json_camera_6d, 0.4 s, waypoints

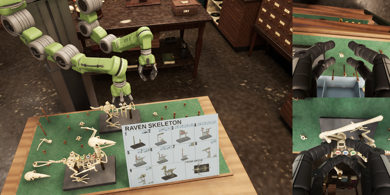R -120 29 1095, 0 63 78, -98 15 -12, 10, tips 18 -13 146, 18 14 146, -18 6 145, -18 -4 146. L 12 -122 1292, 8 85 52, 98 -16 11, 24, tips 18 20 147, 18 -20 146, -18 -19 146, -18 19 146. Base. Camera 979, -4 -73 -69
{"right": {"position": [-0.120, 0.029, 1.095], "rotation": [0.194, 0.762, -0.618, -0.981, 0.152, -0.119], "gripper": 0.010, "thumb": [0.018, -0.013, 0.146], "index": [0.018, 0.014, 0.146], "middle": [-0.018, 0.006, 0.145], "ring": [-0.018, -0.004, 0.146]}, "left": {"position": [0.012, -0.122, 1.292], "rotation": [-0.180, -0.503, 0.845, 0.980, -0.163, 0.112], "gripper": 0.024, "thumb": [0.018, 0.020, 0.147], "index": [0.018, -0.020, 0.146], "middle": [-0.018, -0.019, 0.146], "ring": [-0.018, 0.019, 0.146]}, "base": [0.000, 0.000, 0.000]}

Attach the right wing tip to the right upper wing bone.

{"right": {"position": [-0.122, 0.038, 1.097], "rotation": [0.199, 0.795, -0.573, -0.979, 0.179, -0.093], "gripper": 0.000, "thumb": [0.018, 0.006, 0.136], "index": [0.018, -0.015, 0.131], "middle": [-0.018, -0.020, 0.130], "ring": [-0.018, 0.021, 0.129]}, "left": {"position": [0.012, -0.122, 1.292], "rotation": [-0.180, -0.504, 0.845, 0.980, -0.163, 0.112], "gripper": 0.024, "thumb": [0.018, 0.020, 0.147], "index": [0.018, -0.020, 0.146], "middle": [-0.018, -0.020, 0.146], "ring": [-0.018, 0.020, 0.146]}, "base": [0.000, 0.000, 0.000]}
